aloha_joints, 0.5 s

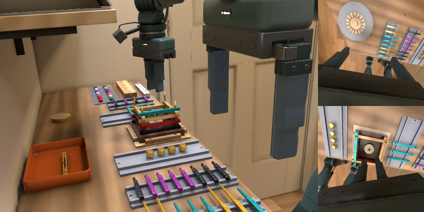R joints 106 48 -115 92 -80 77 16, 501 -270 119, 1 0 -100, 41 -91 0, 22. L joints 111 36 -110 81 -72 86 -138, 532 207 201, 0 0 -100, 0 -100 0, 110. Torso joints 366. Base. Camera 695 470 322, -25 -91 -32, -96 28 -6
[1.944, 0.621, -1.918, 1.422, -1.255, 1.497, -2.404, 1.00, 1.857, 0.836, -2.007, 1.610, -1.389, 1.343, 0.285, 0.20, 0.366, 0.000, 0.000, 0.000]

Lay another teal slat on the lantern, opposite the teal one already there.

[1.944, 0.620, -1.919, 1.420, -1.255, 1.498, -2.405, 1.00, 1.853, 1.070, -2.024, 1.554, -1.431, 1.373, -0.758, 0.20, 0.366, 0.000, 0.000, 0.000]
